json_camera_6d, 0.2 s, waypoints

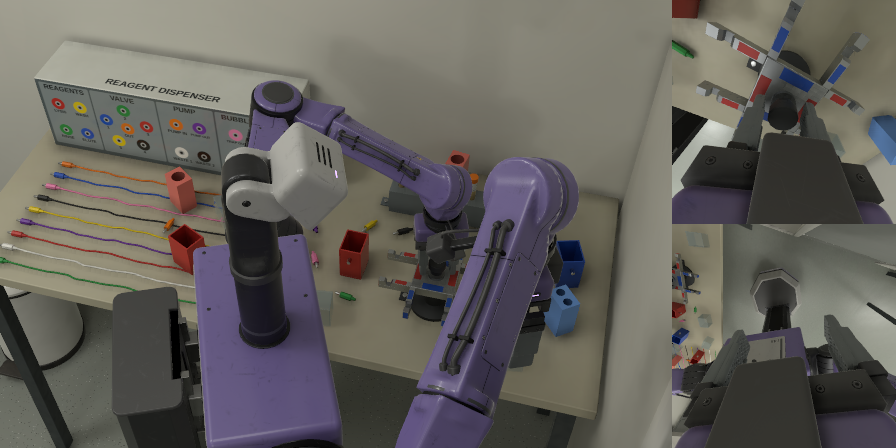R 202 115 1062, 2 69 73, 16 71 -68, 94. L 193 79 1713, 2 69 72, 100 -3 0, 45. Base. Camera 1414, -2 -69 -72
{"right": {"position": [0.202, 0.115, 1.062], "rotation": [0.986, -0.133, 0.096, 0.163, 0.713, -0.682], "gripper": 0.094}, "left": {"position": [0.193, 0.079, 1.713], "rotation": [-0.027, -0.725, 0.689, 0.999, -0.032, 0.005], "gripper": 0.045}, "base": [0.000, 0.000, 0.000]}

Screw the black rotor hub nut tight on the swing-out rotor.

{"right": {"position": [0.202, 0.116, 1.062], "rotation": [0.986, -0.133, 0.096, 0.163, 0.713, -0.682], "gripper": 0.094}, "left": {"position": [0.193, 0.079, 1.713], "rotation": [0.070, -0.724, 0.686, 0.997, 0.038, -0.061], "gripper": 0.045}, "base": [0.000, 0.000, 0.000]}
